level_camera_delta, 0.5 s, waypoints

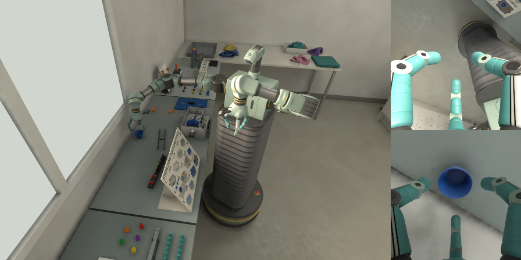R -411 1048 1329, -4 100 1, -1 1 -100, 84, tips 0 -50 146, 43 25 146, -43 25 147. L 206 677 861, 0 100 0, -83 0 56, 54, tips 0 35 146, 30 -17 146, -30 -17 146. Base. Camera 1143, 1 63 78, 100 -2 0

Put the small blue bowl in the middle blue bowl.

R497544502499501500501t500500500i500500500m500501500 L500500500t500500500i500500500m500500500 B500500500
